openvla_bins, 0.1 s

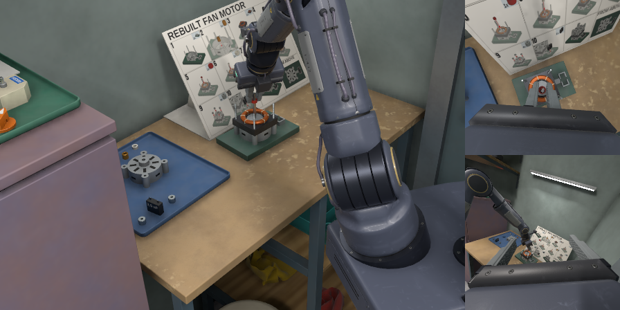R 449 -388 1149, -94 -9 33, 25 -84 48, 110. L 53 -147 1467, -9 50 86, 96 -20 22, 15. Base. Camera 857, -5 -82 -58

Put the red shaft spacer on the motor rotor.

128 128 128 128 128 128 255 128 130 129 128 128 128 20 128 128 128
